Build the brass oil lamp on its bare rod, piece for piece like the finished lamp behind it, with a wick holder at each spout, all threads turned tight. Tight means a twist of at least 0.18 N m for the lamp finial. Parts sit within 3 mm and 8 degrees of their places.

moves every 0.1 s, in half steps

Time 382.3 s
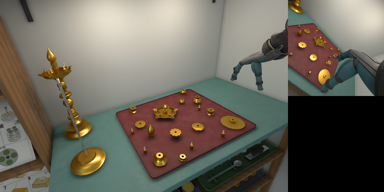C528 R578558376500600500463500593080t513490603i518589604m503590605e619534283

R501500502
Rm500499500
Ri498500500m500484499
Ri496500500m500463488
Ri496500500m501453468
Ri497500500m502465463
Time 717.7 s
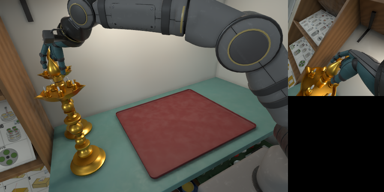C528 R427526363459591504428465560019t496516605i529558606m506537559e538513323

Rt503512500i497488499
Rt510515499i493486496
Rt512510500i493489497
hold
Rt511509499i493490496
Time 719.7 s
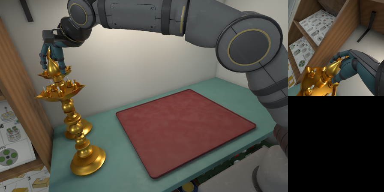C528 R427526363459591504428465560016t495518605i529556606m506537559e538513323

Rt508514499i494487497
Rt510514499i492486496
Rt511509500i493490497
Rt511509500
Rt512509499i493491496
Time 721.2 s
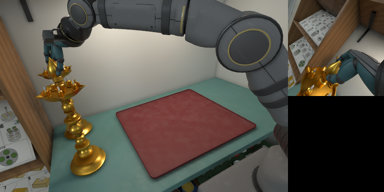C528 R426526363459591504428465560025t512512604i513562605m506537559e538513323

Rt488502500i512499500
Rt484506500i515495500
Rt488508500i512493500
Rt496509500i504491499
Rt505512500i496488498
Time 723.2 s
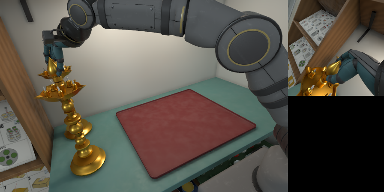C528 R426527363459591504428465560026t510512605i514563605m506537559e538513323

Rt485504500i514496500
Rt486507500i514493500
Rt492509500i507492500
Rt502512500i499490499
Rt508514499i493487497
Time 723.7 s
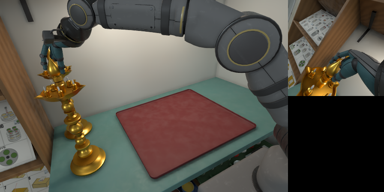C528 R426527363459591504428465560010t497522605i528552605m506537559e538513323

Rt510514499i493487496
Rt511508500i494490497
Rt512508500
Rt513508499i493491496
Rt513509498i492491496
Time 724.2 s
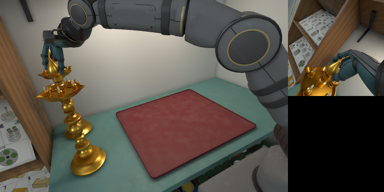C528 R426527363459591504428465560013t500519605i524554605m506537559e538513323

Rt514511498i492490496
Rt514512497i493490496
Rt513513497i494489496
hold
Rt510515497i498488497
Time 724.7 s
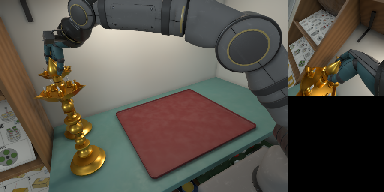C528 R426527363459591504428465560019t509515605i515557605m506537559e538513323

Rt504499500i498504500
Rt503496500i499506500
Rt500497500i500506500
Rt494499500i506502500
Rt487503500i513498500
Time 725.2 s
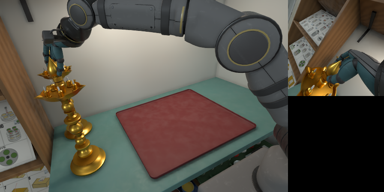C528 R426527363459591504428465560025t508512605i517562605m506537559e538513323

Rt484506500i515494500
Rt489508500i510493500
Rt498510500i502491499
Rt506514500i495488498
Rt510515499i493486497
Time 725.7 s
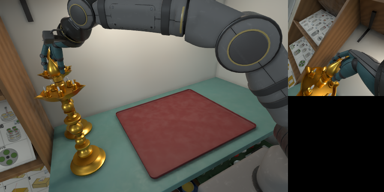C528 R426527363460591504428465560011t497521605i527552605m506537559e538513323

Rt512510500i494490498
Ri494490497
Rt512509499i493491496
Rt512510498i492491496
Rt513511498
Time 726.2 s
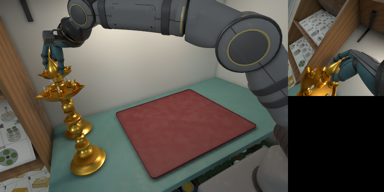C528 R426527363459591504428465560015t501518605i522554606m506537559e538513323

Rt513512497i493490496
Rt513513497i494489496
Rt512514497i495489496
Ri497488497
Rt504500500i497503500
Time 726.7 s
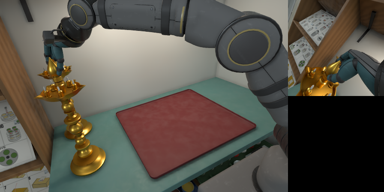C528 R426527363459591505428465560020t511514605i514557605m506537559e538513323

Rt502497499i498506500
hold
Rt496498500i504503500
Rt490501500i511499500
Rt485505500i515496500
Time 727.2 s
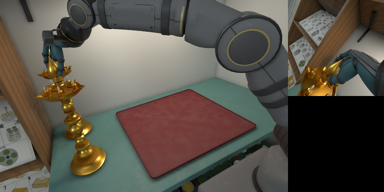C528 R426527363459591504428465560025t505512604i520561605m506537559e538513323

Rt486507500i513494500
Rt494509500i506492499
Rt504512500i498489498
Rt510515499i493486497
Rt512510500i493489498
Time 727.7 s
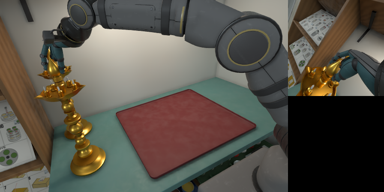C528 R426527363459591504428465560010t498522604i527552605m506537559e538513323

hold
Rt512509500i493491497
Rt512510499i493490496
Rt512511498i492490496
Rt513512497
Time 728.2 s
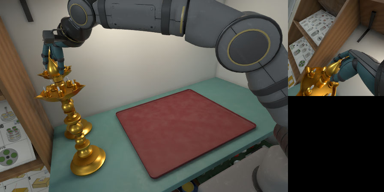C528 R426527363459591504428465560016t502517605i522555606m506537559e538513323

Rt513513497i493490496
Rt512514497i494489496
Rt511515497i495488496
Rt505501500i496502500
Rt503498499i498504500
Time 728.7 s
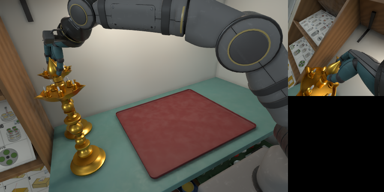C528 R426527363459591505428465560021t511514605i513558605m506537559e538513323

Rt502497499i499506500
Rt499498500i502504500
Rt492500500i508501500
Rt486503500i514497500
Rt485507500i515494500
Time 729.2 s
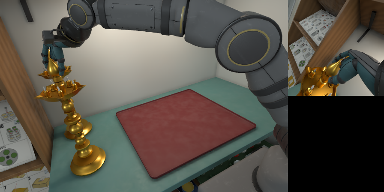C528 R426527363459591504428465560023t502513605i523561606m506537559e538513323

Rt491508500i509493500
Rt500511500i501490499
Rt507514499i494487497
Rt510514499i492486496
Rt511510500i493490497
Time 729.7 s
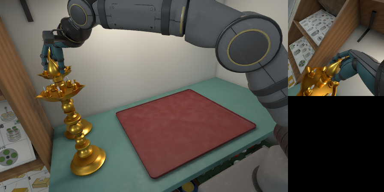C528 R426527363460591504428465560011t498521605i527552605m506537559e538513323

Rt512509500
Rt512509499i493491496
Rt513510498i493491496
Rt513511498i493490496
Rt513512497i493490496
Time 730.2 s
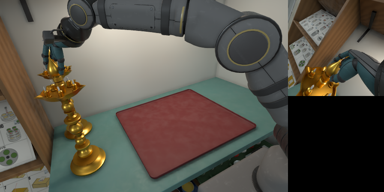C528 R426527363460591504428465560017t504517605i520555605m506537559e538513323

Rt513514497i494489496
Ri495488496
R503498501t510515497i497488497
Rt504500500i498503500
Rt502497499i499506500
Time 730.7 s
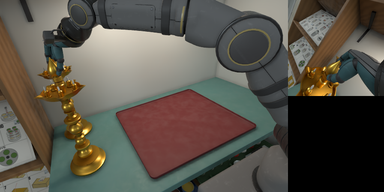C528 R426527363459591505428465560021t512514605i512558605m506537559e538513323

Ri501506500
Rt495499500i506503500
Rt488502500i512499500
Rt484506500i515495500
Rt488508500i511493500
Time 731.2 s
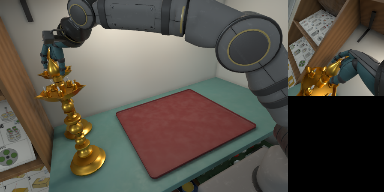C528 R426527363459591504428465560021t499515604i526560605m506537559e538513323

Rt496509500i504491499
Rt505512500i496488498
Rt510514499i493486497
Rt512510500
Ri494490497
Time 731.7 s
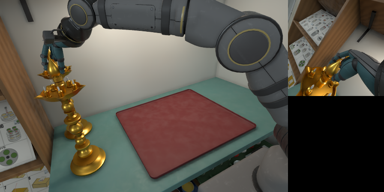C528 R427527363459591504428465560011t499521605i527552605m506537559e538513323

Rt512509499i493491496
Rt512510498i492491496
Rt513511498i492491496
Rt513512498i492490496
Rt513513497i493490496
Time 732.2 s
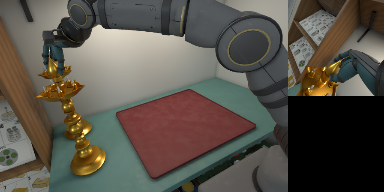C528 R426527363459591504428465560017t505516605i519556605m506537559e538513323

Rt512514497i494489496
Rt511515497
Rt505500499i497502500
Rt503498499i499505500
Rt501497500i499506501
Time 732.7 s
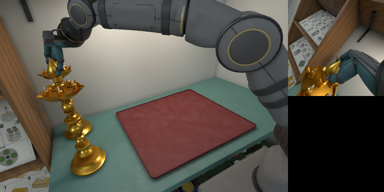C528 R426527363459591504428465560023t513513604i513560605m506537559e538513323

Rt497498500i503504500
Rt490500500i509500500
Rt485504500i515496500
Rt485507500i514493500
Rt492509500i507492500
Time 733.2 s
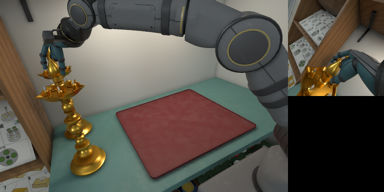C528 R426527363459591504428465560021t498514605i527559606m506537559e538513323

Rt502512500i499490499
Rt509514500i493487497
Rt510514499i493487496
Rt512509500i494490497
Ri493490497
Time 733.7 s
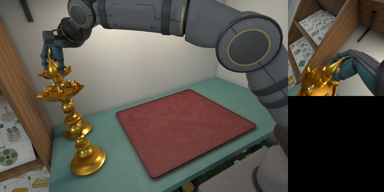C528 R427527363459591504428465560011t498521605i527552605m506537559e538513323

Rt513509499i493491496
Rt513510498i493491496
Rt513511498i492490496
Rt513512497
Rt513513497i494489496
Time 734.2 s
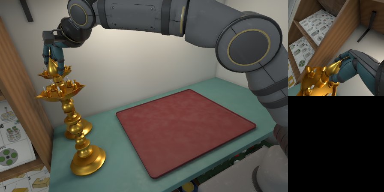C528 R426527363459591504428465560018t506516605i518556606m506537559e538513323

Rt511515497i496488497
hold
Rt503499500i497504500
Rt502496500i498506500
R501500502t500497500i501506500
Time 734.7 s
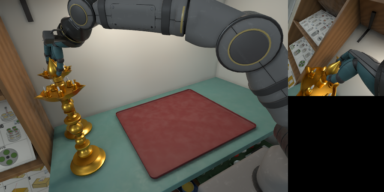C528 R426527363459591504428465560024t512512605i512561606m506537559e538513323

Rt494499500i507503500
Rt487503500i513498500
Rt484506500i515494500
Rt489508499i510493499
Rt498510500i502491499
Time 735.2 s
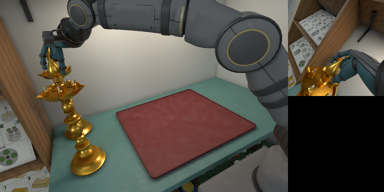C528 R426527363459591504428465560016t496518605i529556605m506537559e538513323

Rt506513500i495487498
Rt510514499i493486497
Rt511509500i494490497
Rt512508500i494491497
Rt512509499i493491496
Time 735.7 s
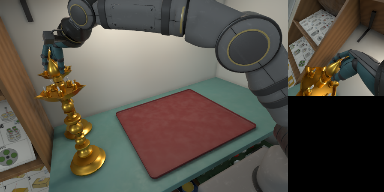C528 R426527363459591504428465560012t499520605i526552606m506537559e538513323

Rt513510498i493491496
Rt513511498i492491496
Rt514512497i493490496
Rt513513497i493489496
Rt512514497
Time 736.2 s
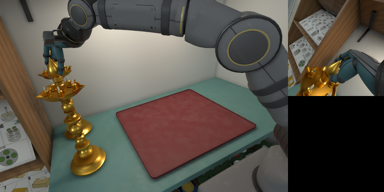C528 R426527363459591504428465560019t507515605i516556605m506537559e538513323

Rt511515497i497488497
Rt505500500i497503500
Rt503497500i498506500
Rt502497500
Rt497498500i504504500
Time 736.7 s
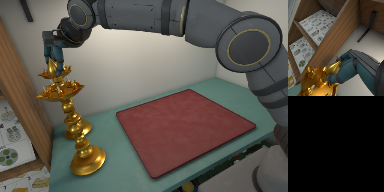C528 R426527363459591504428465560025t512512605i512562605m506537559e538513323

Rt490501500i511500500
Rt485505500i515495500
Rt486507499i513493500
Rt494509500i506492500
Rt503512500i498489499
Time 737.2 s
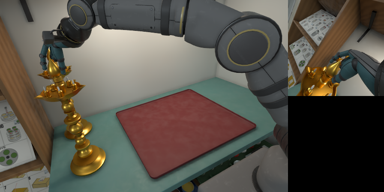C528 R426527363459591504428465560014t496519605i529555606m506537559e538513323

Rt509515500i493486497
Rt512511500i493489497
hold
Rt512509499i493491496
Rt512510498i493491496
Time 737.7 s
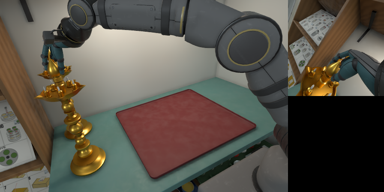C528 R426527363459591504428465560013t500519605i525553605m506537559e538513323

Rt513511498i493491496
Rt513512498i493490496
Rt513513497i493490496
Rt512514497i494489496
Rt511515497i496488497
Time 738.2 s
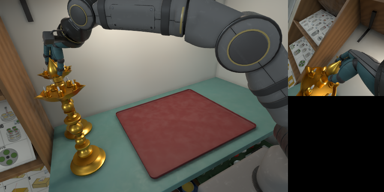C528 R426527363459591504428465560019t509515605i515556605m506537559e538513323

Rt505501500i496502500
Rt503499499i498505500
Rt502497500i499506500
Rt499498500i502504500
Rt492500500i508501500
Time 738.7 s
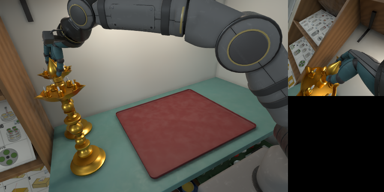C528 R426527363459591504428465560026t511511605i514562605m506537559e538513323

Rt486504500i514497500
Rt485507500i515494500
Rt491508500i509493500
Rt500511500i501490499
Rt508514499i494487497
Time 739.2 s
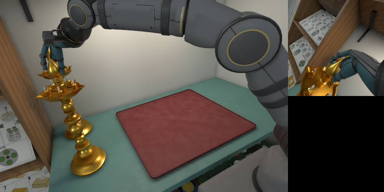C528 R426527363459591504428465560014t496519605i529554605m506537559e538513323

Rt510515499i492486496
Rt511510500i493490497
Rt512509500
Rt513509499i493491497
Rt513510498i493491496
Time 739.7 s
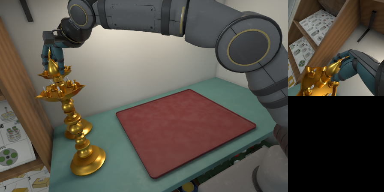C528 R426527363459591504428465560014t500518605i524553606m506537559e538513323

Rt513511498i492491496
Rt513513497i493490496
Rt513514497i494489496
Ri495489497
Rt510516497
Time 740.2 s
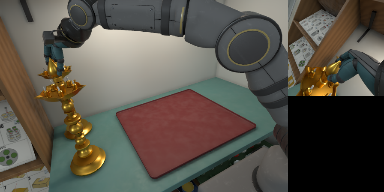C528 R426527363459591504428465560020t510514605i514556605m506537559e538513323

Rt504500499i498503500
Rt502497499i499506500
Rt500497500i501506500
Rt495499500i506503500
Rt488502500i512499500
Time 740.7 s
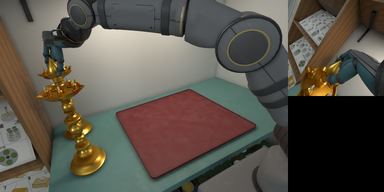C528 R426527363459591504428465560026t509511605i516562605m506537559e538513323

Rt485506500i515495500
Rt487508500i511493500
Rt496509500i504491499
Rt505513500i496488498
Rt510515499i493486496
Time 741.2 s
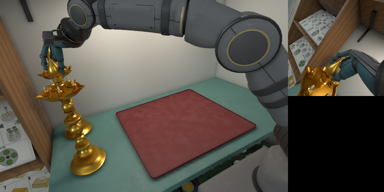C528 R426527363459591504428465560010t497522605i527551605m506537559e538513323

Rt511510500i493490497
Rt511509500
Rt512509499i493491497
Rt512509499i493491497
Rt513510498i493491496
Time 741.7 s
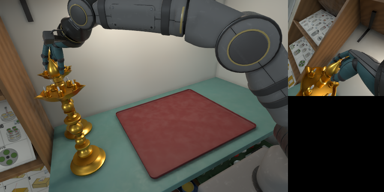C528 R426527363459591504428465560014t501519605i523554606m506537559e538513323

Rt513511497i493490496
Rt513513497i493490496
Rt512514497
Rt511515497i496488497
Rt505501500i497502500
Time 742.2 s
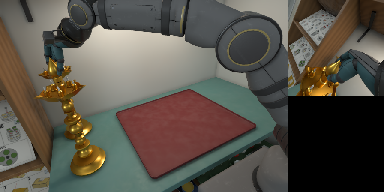C528 R426527363459591505428465560020t510514605i513557605m506537559e538513323

Rt503498500i498505500
Rt502497500i499506500
R501500502t498498500i503504500
Rt492501500i510501500
Rt486504500i515496500
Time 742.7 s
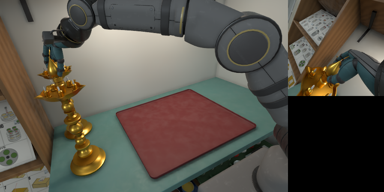C528 R426527363459591504428465560025t507512605i519562606m506537559e538513323

Rt485507499i514493500
Rt492508500i507492500
Rt501511500i499490499
Rt508514500i493487497
Rt510515499i492487496
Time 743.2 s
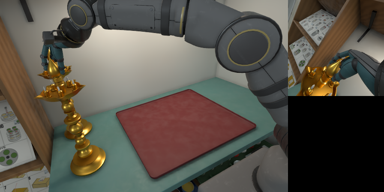C528 R426527363460591504428465560011t497521605i527552605m506537559e538513323

Rt512510500i494490497
Ri494491497
Rt513510499i494491497
Rt513511498i493491496
Rt514511498i493491496
